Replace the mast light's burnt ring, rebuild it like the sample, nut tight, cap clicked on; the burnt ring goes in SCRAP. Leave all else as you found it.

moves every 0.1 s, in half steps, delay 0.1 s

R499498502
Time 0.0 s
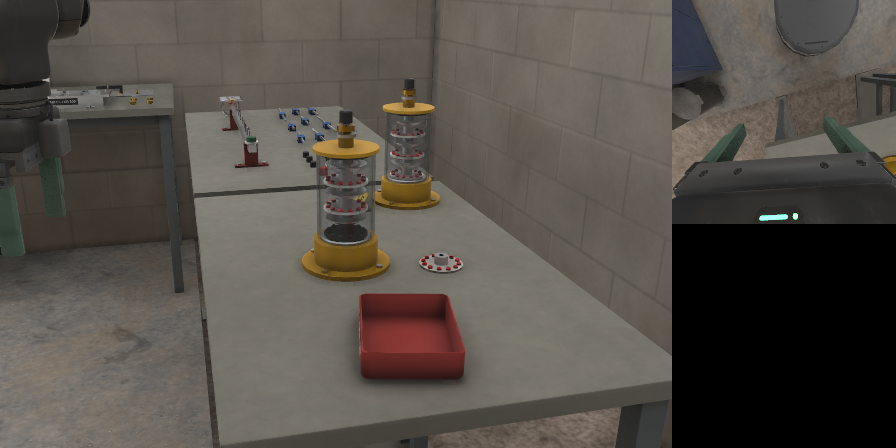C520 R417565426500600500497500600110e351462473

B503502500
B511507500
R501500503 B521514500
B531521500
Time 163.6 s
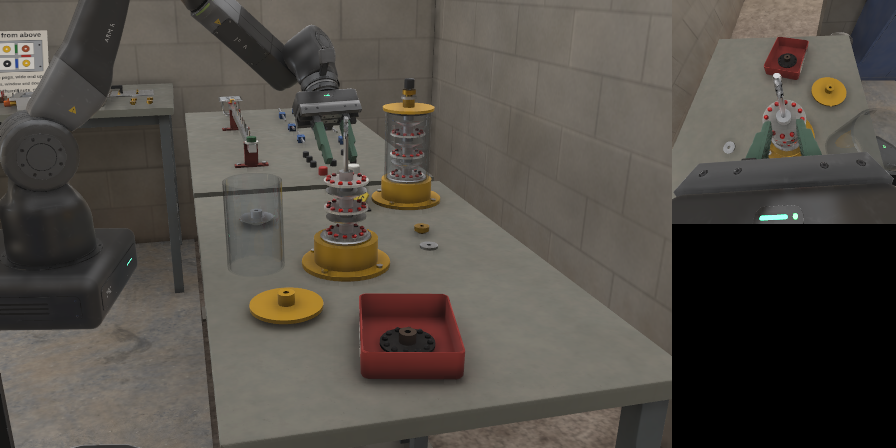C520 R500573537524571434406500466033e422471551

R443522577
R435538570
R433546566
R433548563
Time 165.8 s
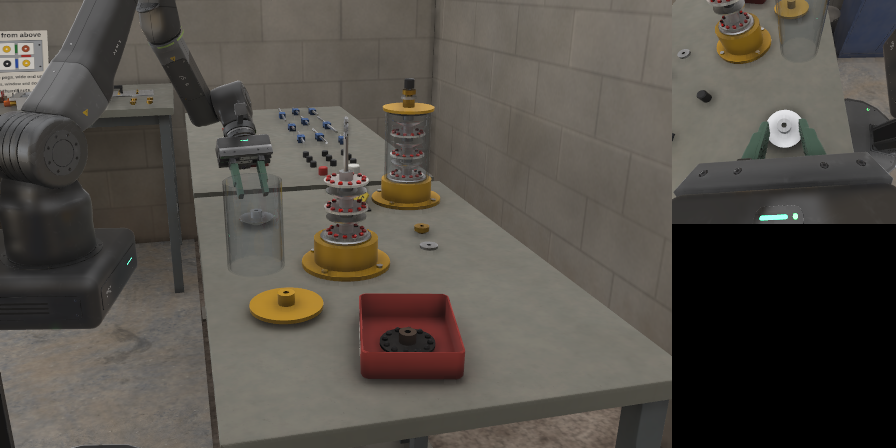C520 R457604585524571434406500466040e409485589

R507526478
R503522485
R502522489
R502520494
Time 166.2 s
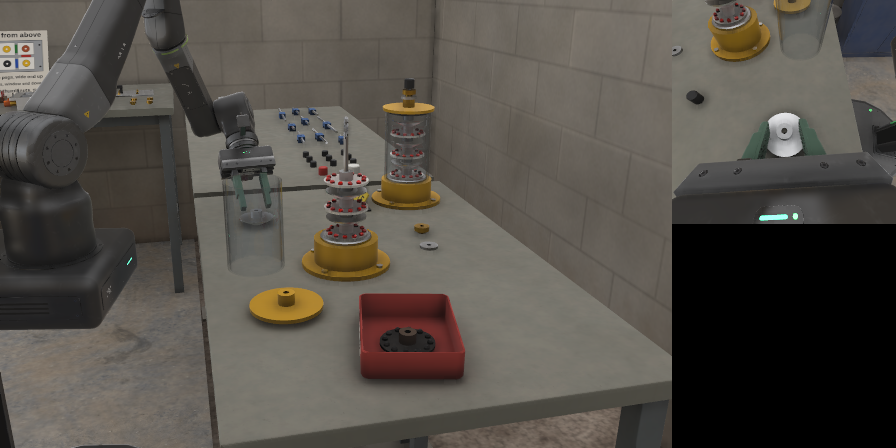C520 R458609582524571433406500467040e412488591

R501512496
hold
hold
R498498499500500500471
hold
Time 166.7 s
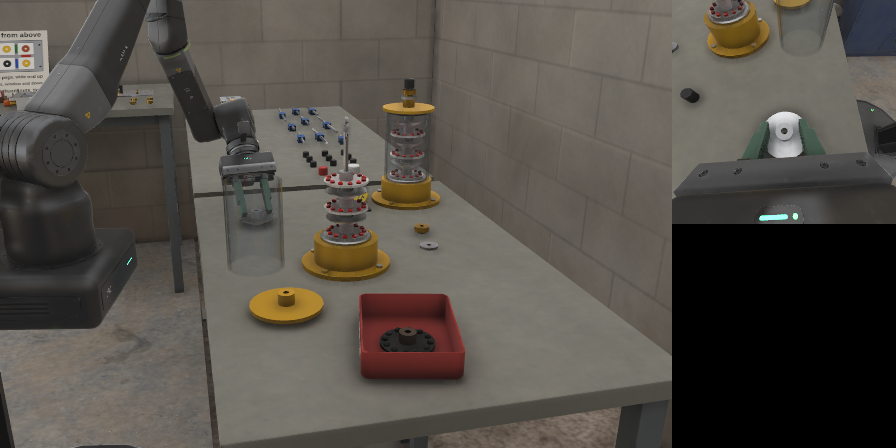C520 R458612581524571433406500467040e414489592

hold
hold
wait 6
R501498498
hold
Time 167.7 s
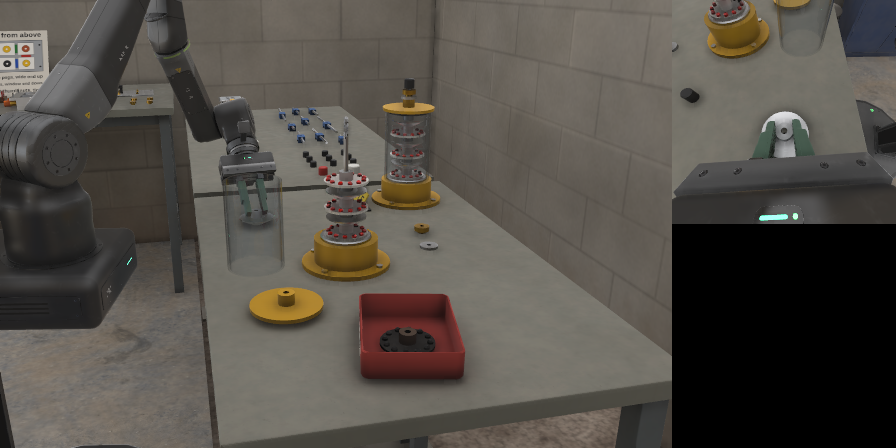C520 R458612581524571433406500467022e414489592

hold
hold
R499476497
R499452497
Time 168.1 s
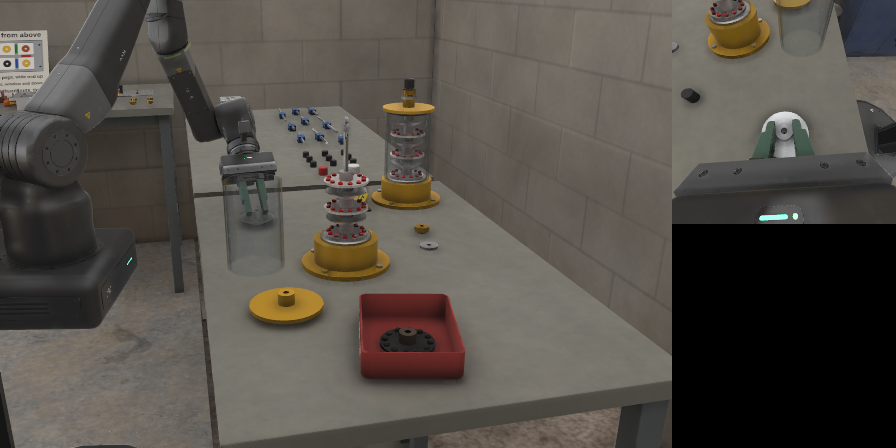C520 R458612581524571433406500467022e414489592

R503434492
R508426488
R511418483
R516410479
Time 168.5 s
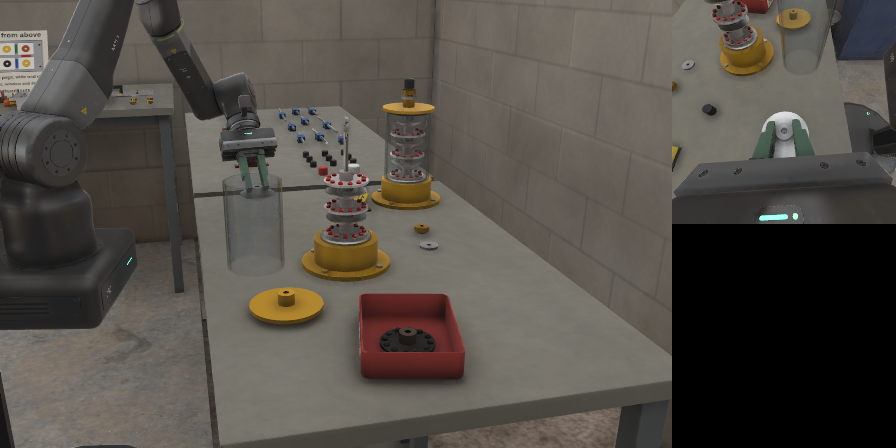C520 R460597579524571434406500466022e410481584

R519404474
R520402473
R522402469
R526404467
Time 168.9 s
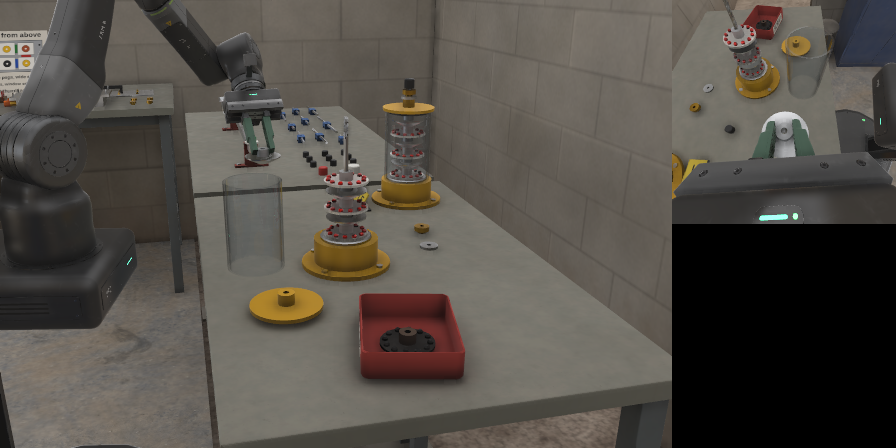C520 R463579575524571434406500466022e405471569

R532408461
R537414455
R541420448
R547428442
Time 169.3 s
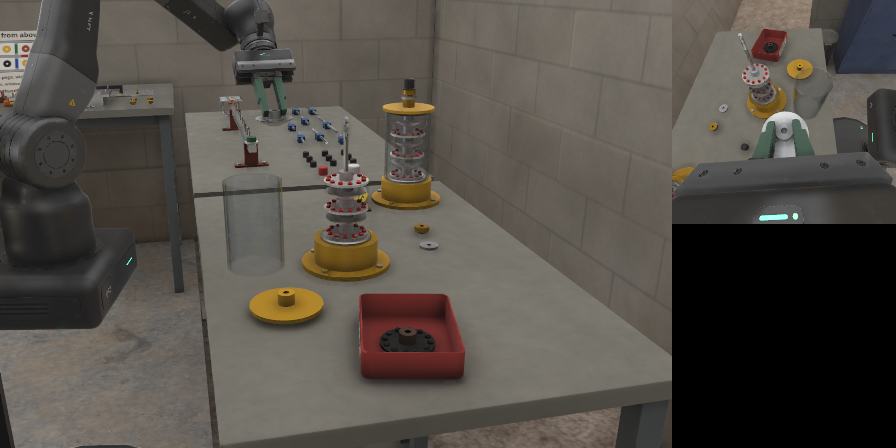C520 R472556565524571434406500467022e401464556

R554438435
R559450428
R561462425
R565472423
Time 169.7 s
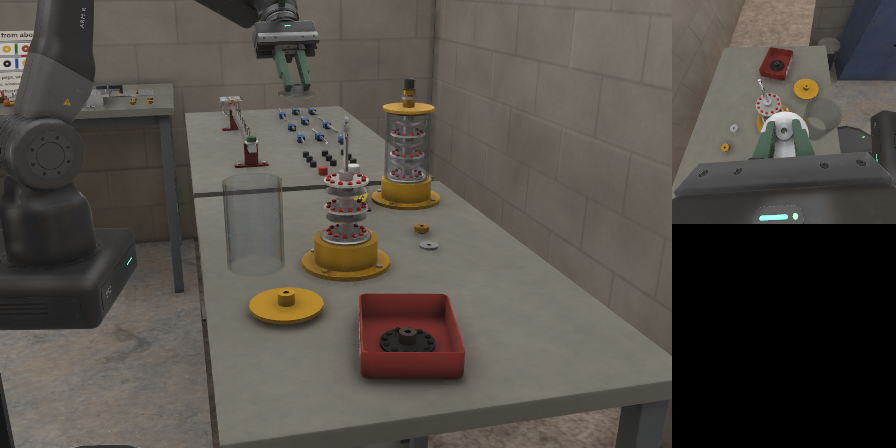C520 R484544551523571434406500467022e401462547

R567486422
R565496423
R555506433
R543514449
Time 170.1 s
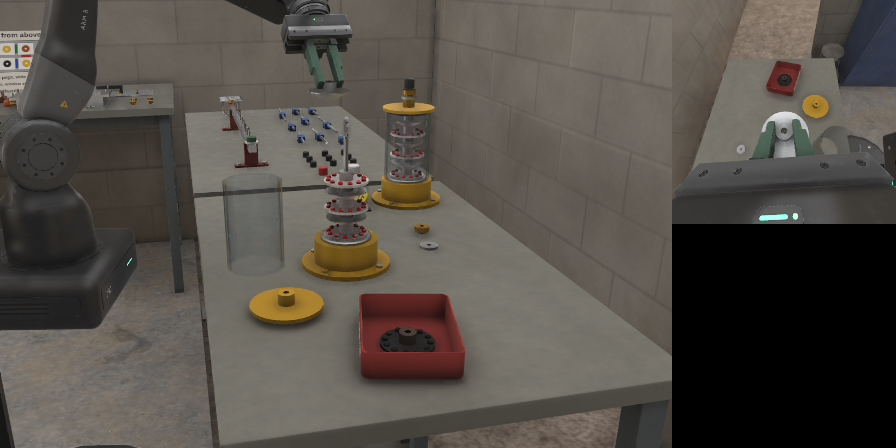C520 R498541534523571433406500467022e406463543

R528524468
R514526483
R503518492
R498506499
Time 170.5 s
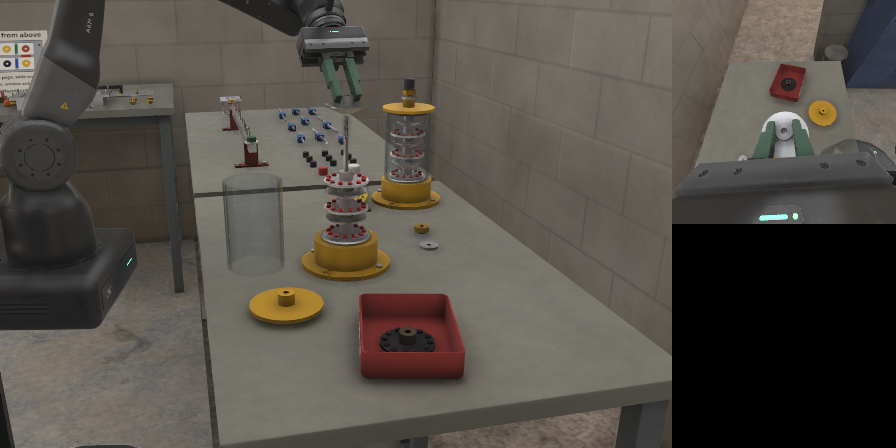C520 R504545528524571433406500467022e412464542

hold
hold
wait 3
R497500501
R497502501
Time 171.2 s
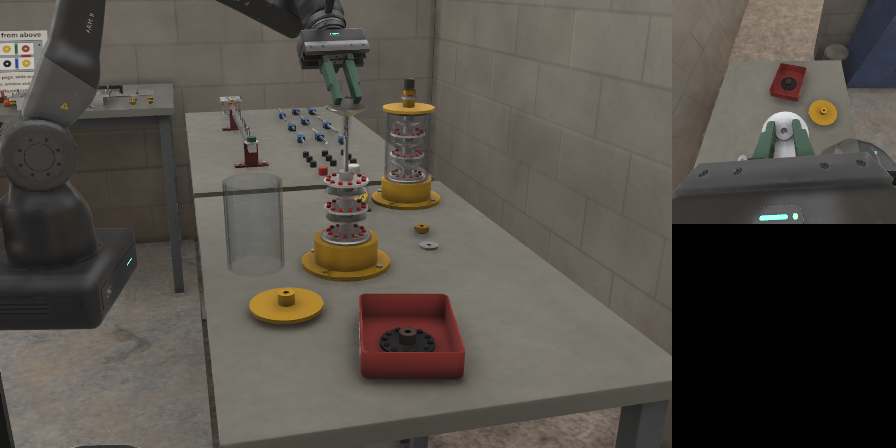C520 R504546528524571433406500466022e412464542

R498506499
R498510499
R497510498
R497510498502500501500
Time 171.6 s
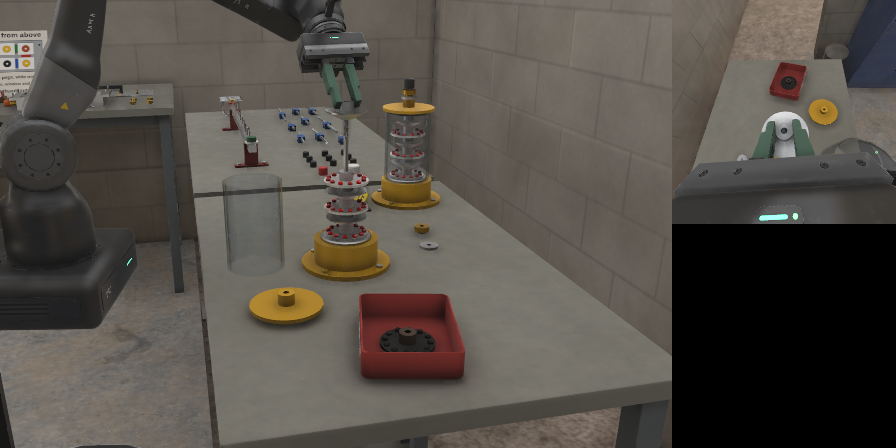C520 R504548528524571433406500466022e413465542

R498510496
R499510497502500501500
R499510497504500501500
R499510497
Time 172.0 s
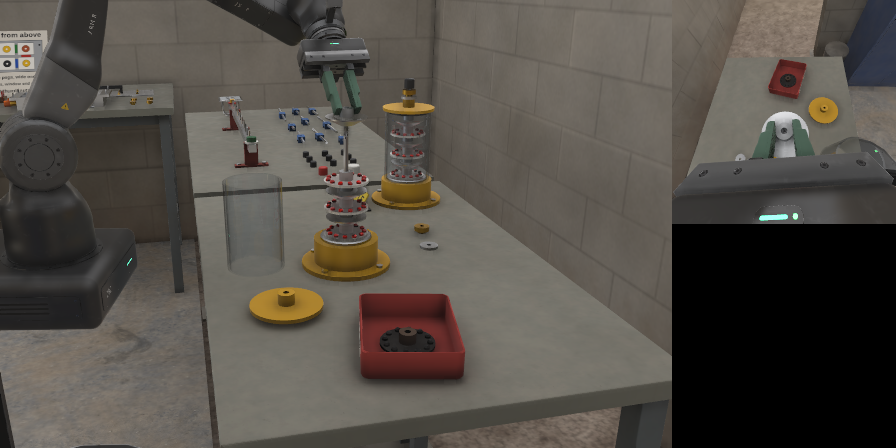C520 R504551528523572434406500467022e414465543

R499510497
R499510497
R499510497
R499510497
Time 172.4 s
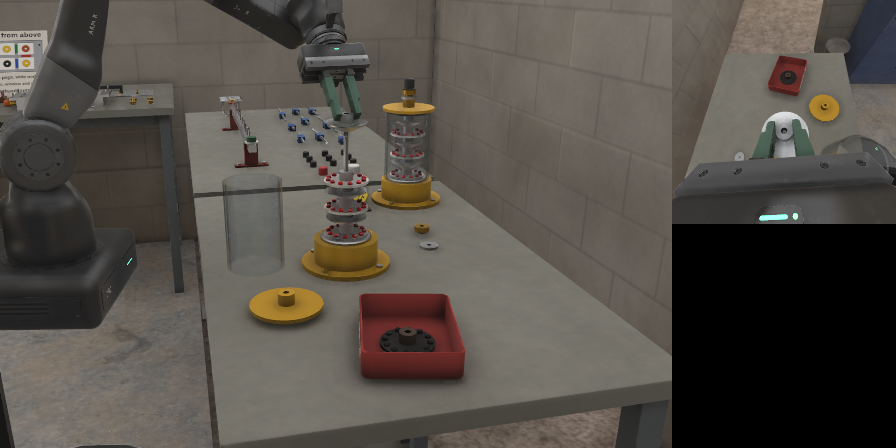C520 R504553528523573435406500467022e414465543

R499510497
R501510496
R501510496
R501510496
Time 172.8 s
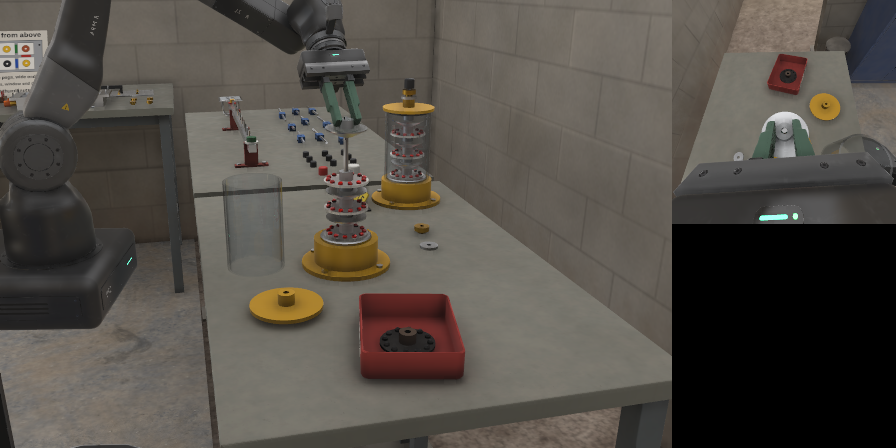C520 R504555528523573435406500467022e415466543

hold
R501502496
hold
hold
R498520499497500498500
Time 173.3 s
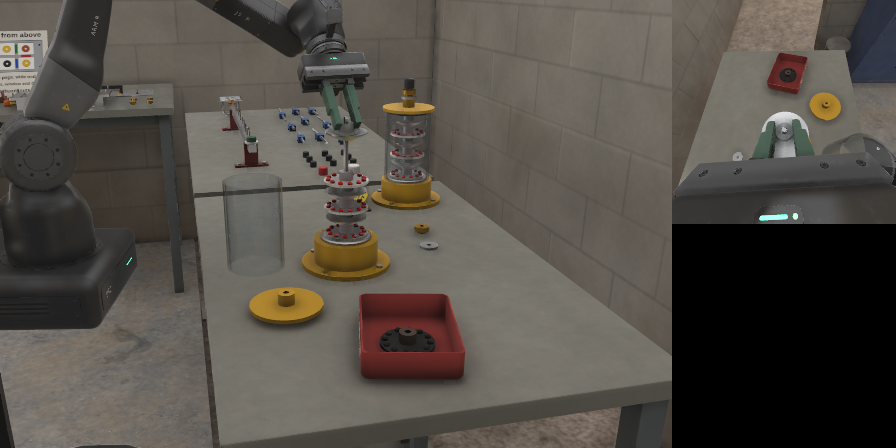C520 R504557528523573435406500467022e416466543

R497540501494500498500
R499548502
R498544499
R498536499
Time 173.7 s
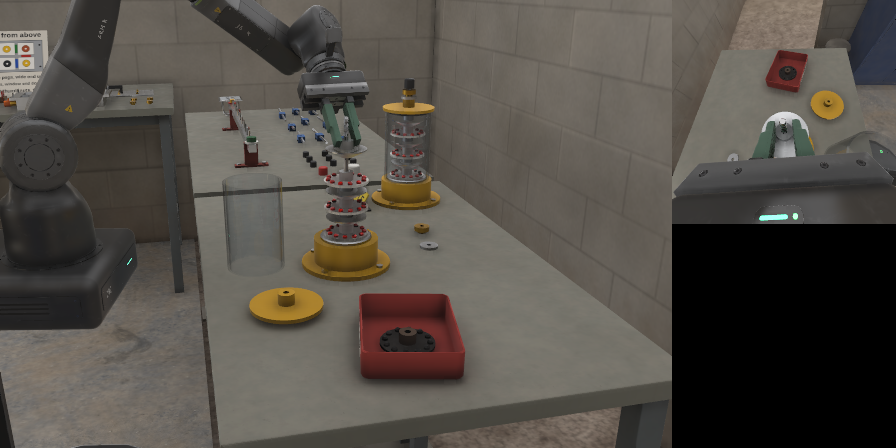C520 R504565528523571433406500467022e420468546

R498526499500500500517
R498514499
hold
hold
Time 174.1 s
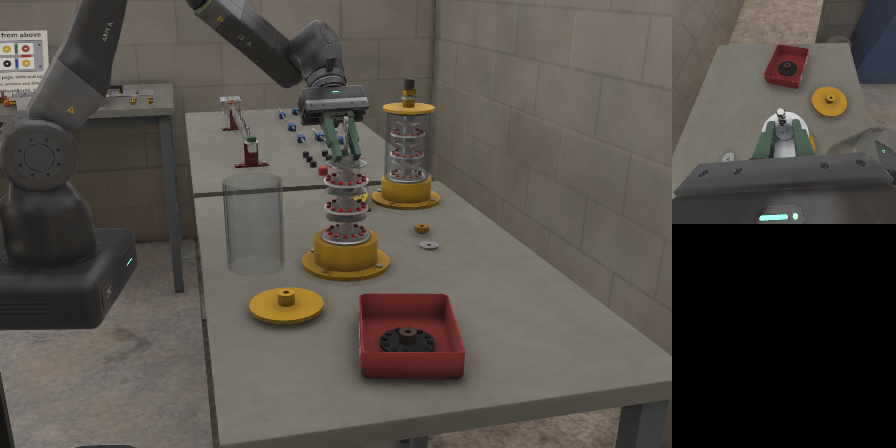C520 R504570528523571433406500467022e423470547

hold
hold
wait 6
R493484510
R489472521
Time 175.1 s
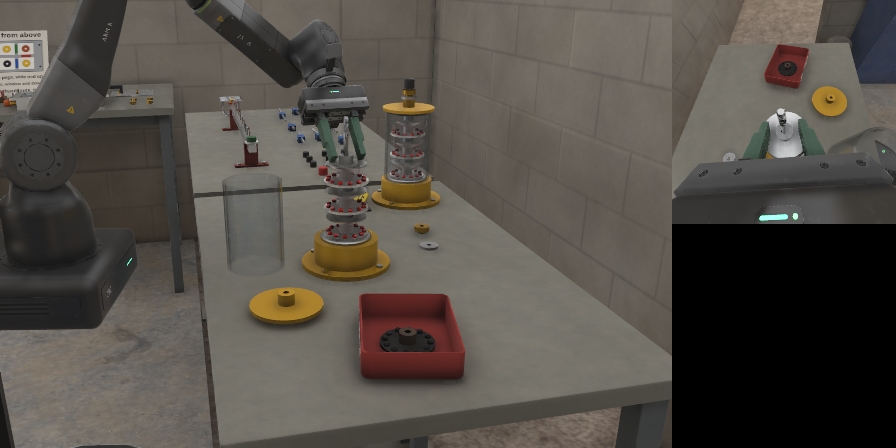C520 R504570528523571433406500467039e423470547

R481474540
R476484556
R468488556504500501500
R463492543511500502540
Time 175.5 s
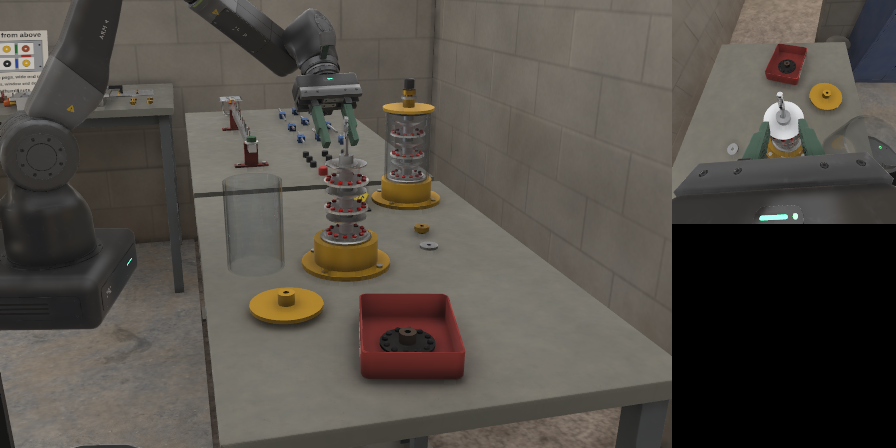C520 R500565536523571433406500467039e419469549

R453496517519500508540
R448500495527500510540
R443502477531500511540
R441506469535500513540
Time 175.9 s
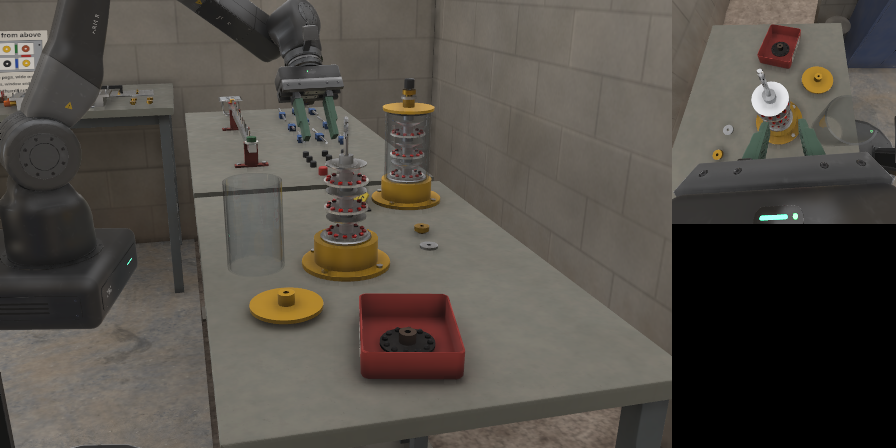C520 R492565542521578441406500466039e410465546

R442508467535500513540
R444512468535500513531
R443516470535500513500
R445518471535500513500
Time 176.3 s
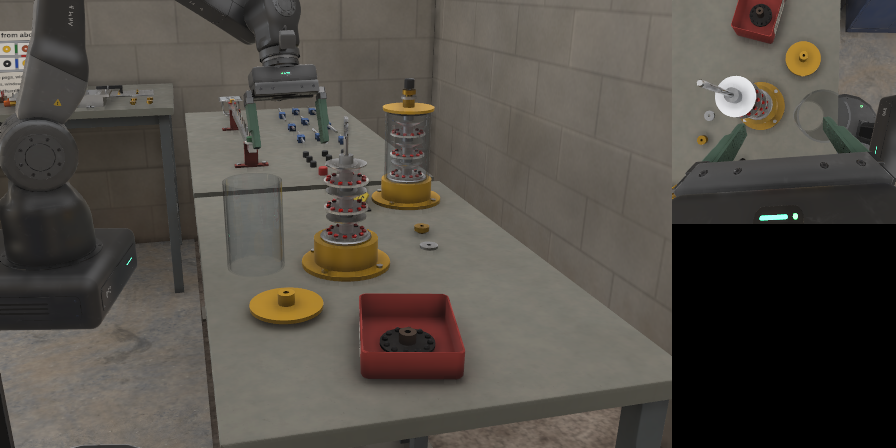C520 R478567535512593466406500466110e398460536

R448522473535500513500
R451524476531500511500
R461522479525500509500
R473516487519500508500
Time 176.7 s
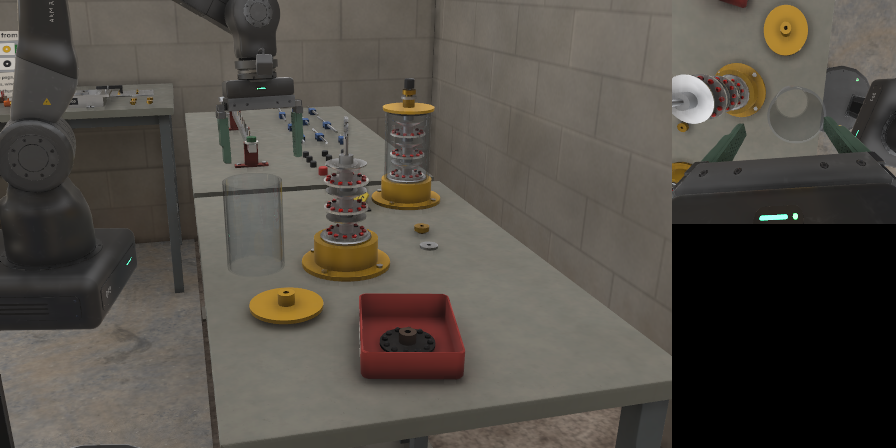C520 R467572529504600491406501466110e391458529

R487510494
R495502497
hold
hold
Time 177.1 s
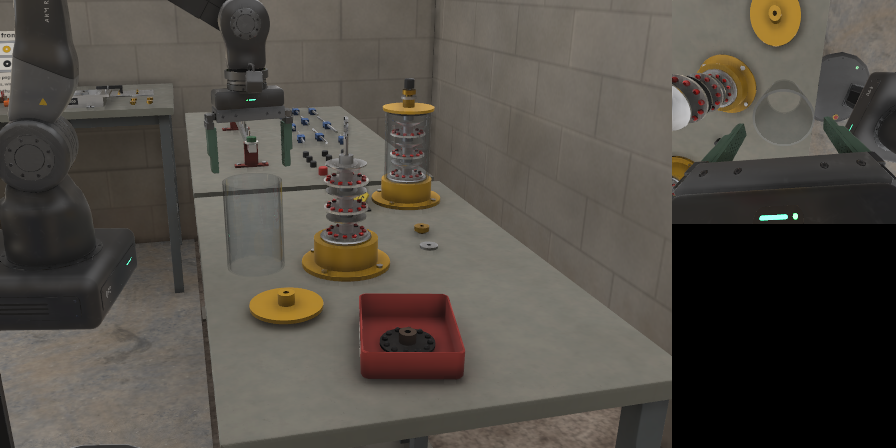C520 R463574527501600500406501466110e391458528

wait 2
R500500500
R500502500
hold
R500500500
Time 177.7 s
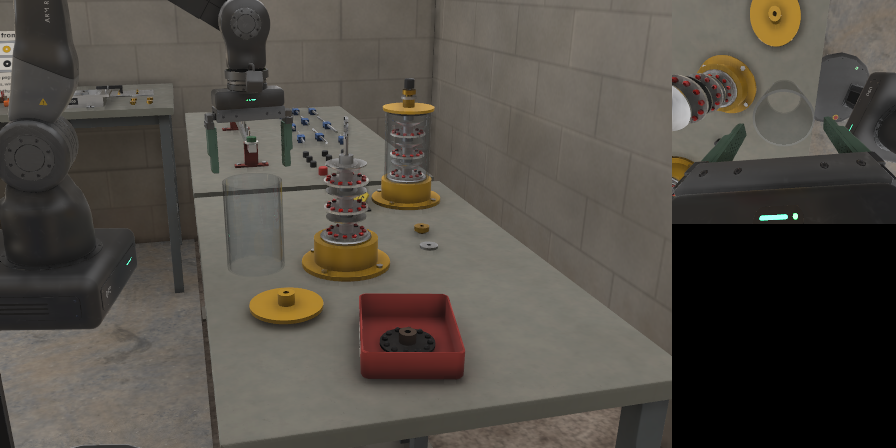C520 R463574527501600500406500466110e391458528

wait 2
R499518502
R499534502
R500536500
R500530500
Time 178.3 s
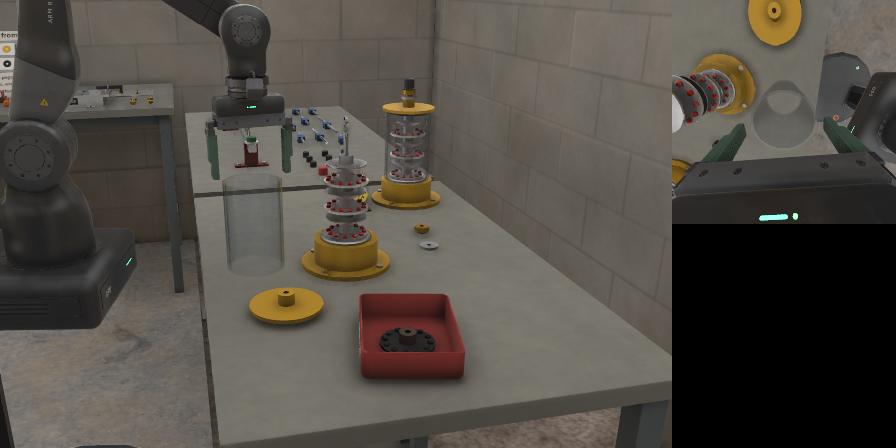C520 R464578528500600500406500466110e394458529

R498526499
R498522499
R498512499
R499504502
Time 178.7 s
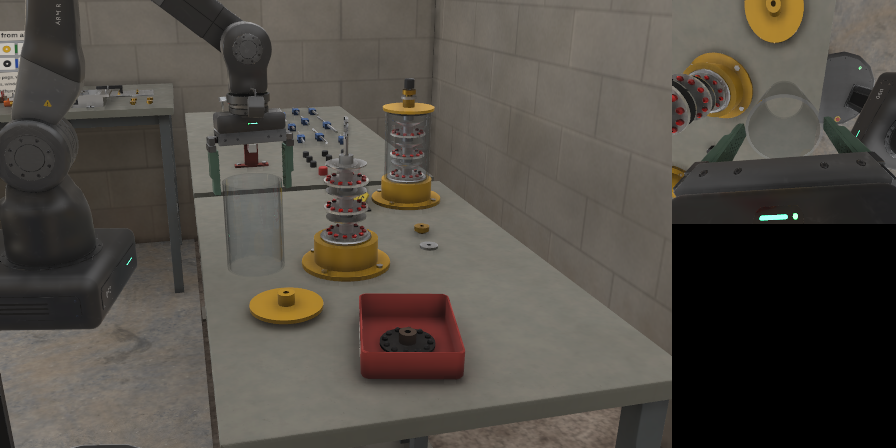C520 R464584527500600500406500466110e399459530

hold
R498498499502500501484
R498498499
hold
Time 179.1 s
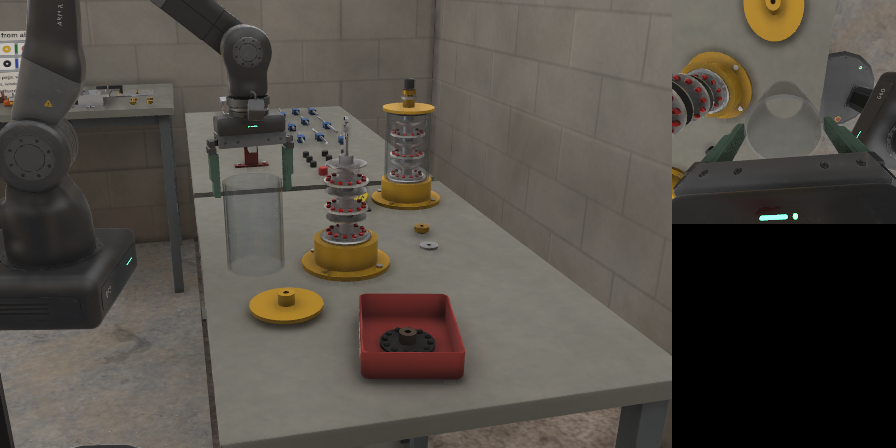C520 R463585528500600500406500466110e399459530

hold
hold
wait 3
R500476500
R500450500
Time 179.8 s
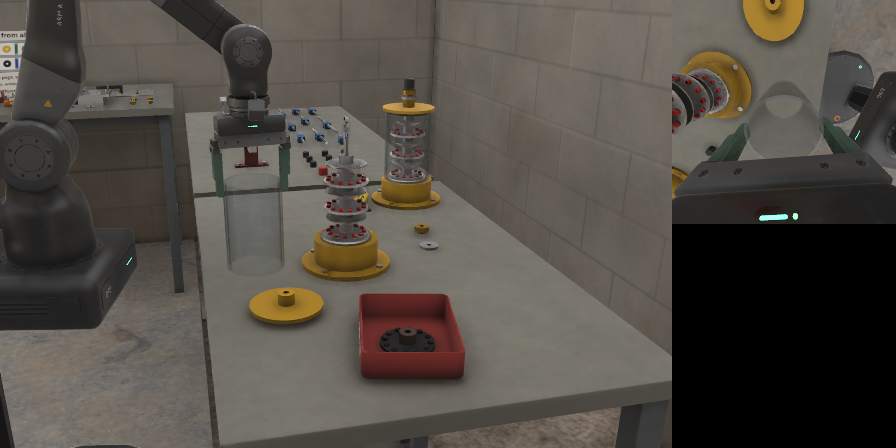C520 R463584528500600500406500466099e399459530

R498432499
R498420499
R500410500
R500404500
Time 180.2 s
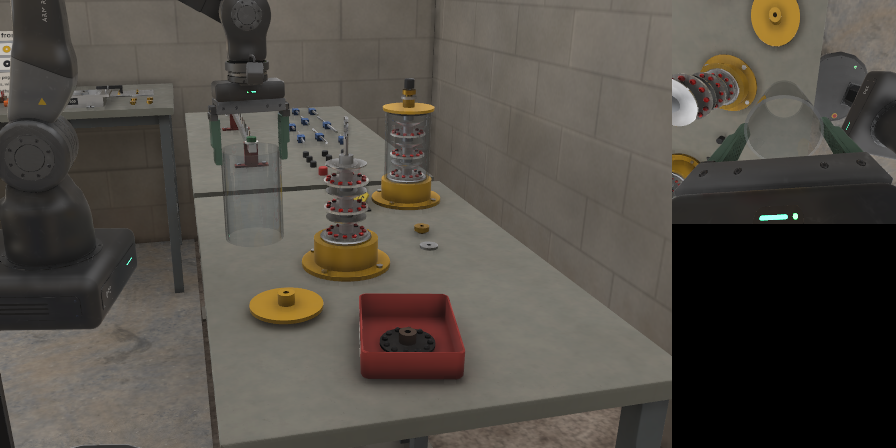C520 R464568528500600500406500466099e389458528

R500396500
R500392500
R498392499
R500392500
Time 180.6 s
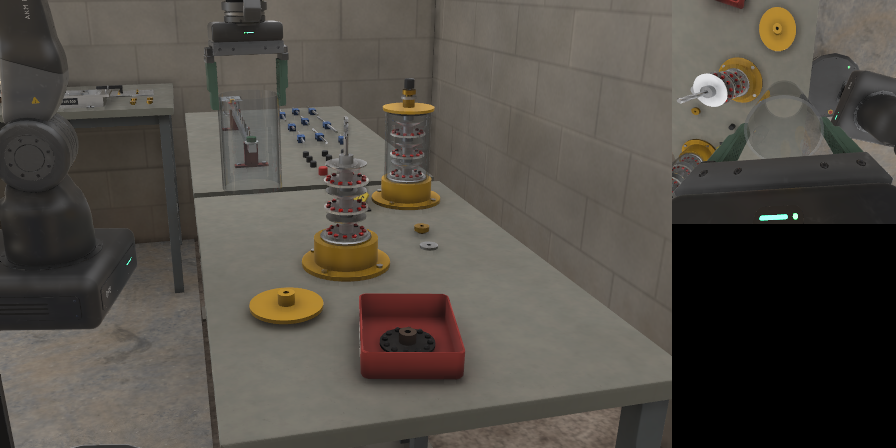C520 R464545528500600500406500466099e377457525

R506394502
R516398501
R535410501
R557426504
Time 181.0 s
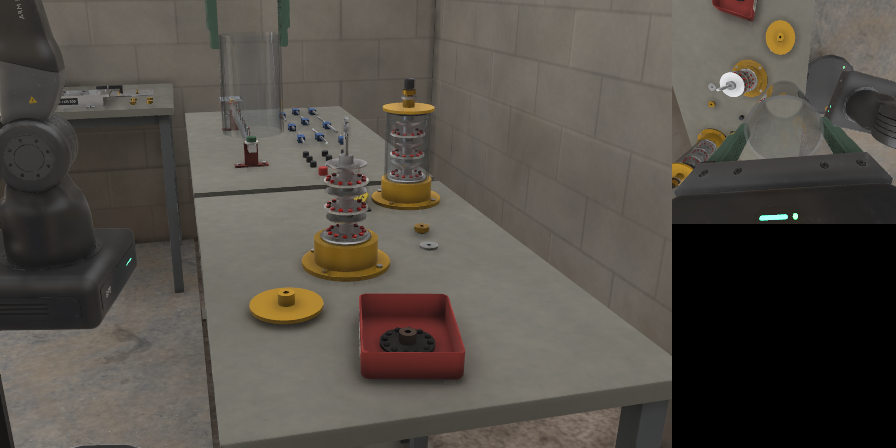C520 R466522528500600500406500466099e373457524

R580450505
R597472506
R605490507
R604502505
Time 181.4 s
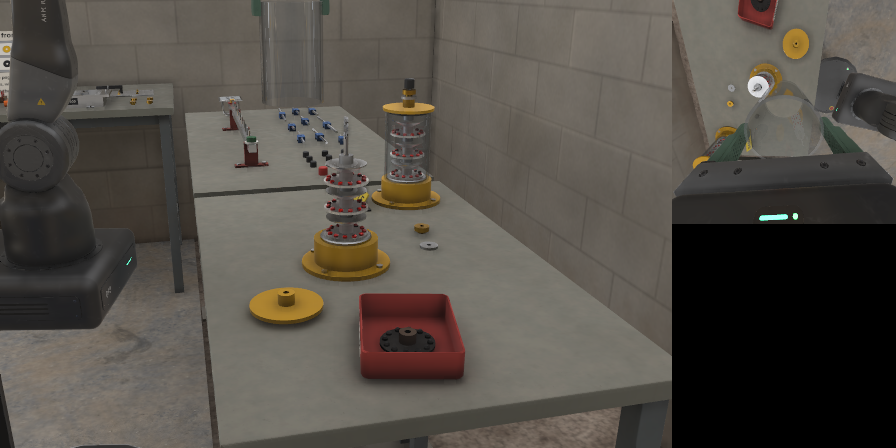C520 R485513529500600500406500466099e389458527

R586518503
R563534503
R535550501
R512562500
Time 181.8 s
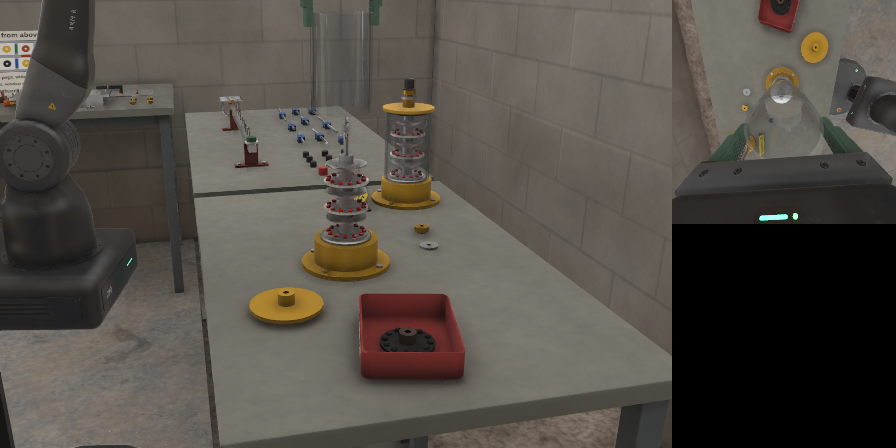C520 R502519530500600500406500466099e409462530

R500566500
R497568501
R497576501
R497584501
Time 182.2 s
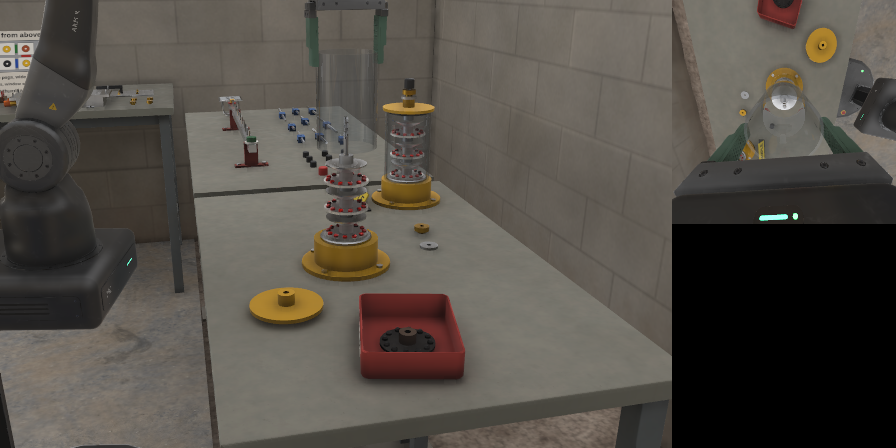C520 R503534530500600500406500466099e411463531

R497594498
R497600498
R497594501
R497580501
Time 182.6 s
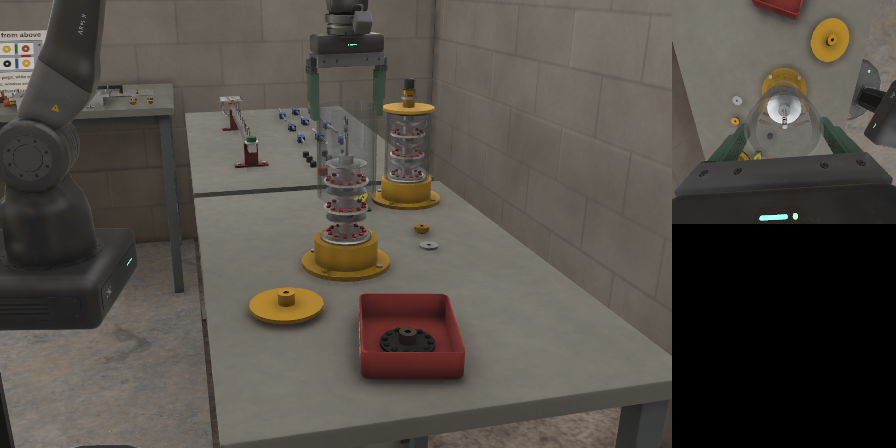C520 R503556530500600500406500466099e416465531

R496556499
R496534499
R498522499
R498520499
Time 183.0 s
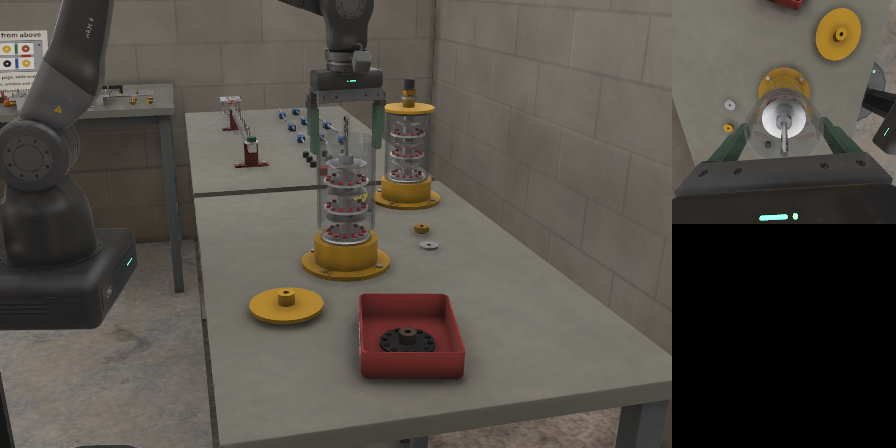C520 R503568530500600500406500466099e420467532

R498518499
R497516501
R497508501
hold
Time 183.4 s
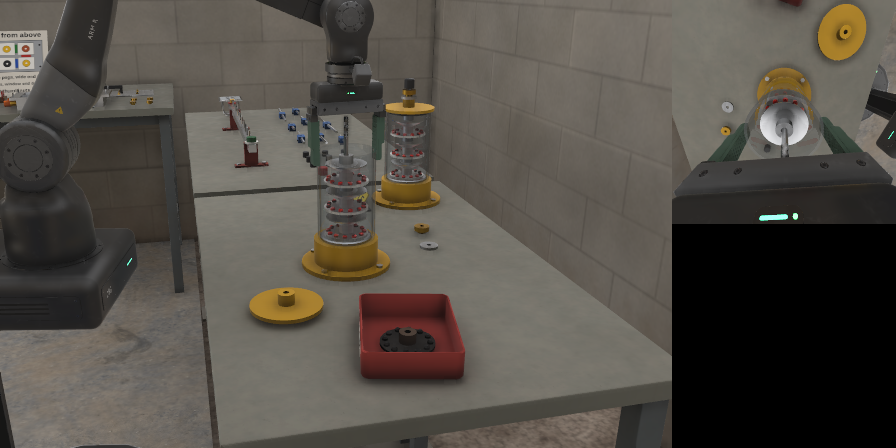C520 R503572530500600500406500466099e422468532

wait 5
R497500501500500500511
hold
hold
hold
hold
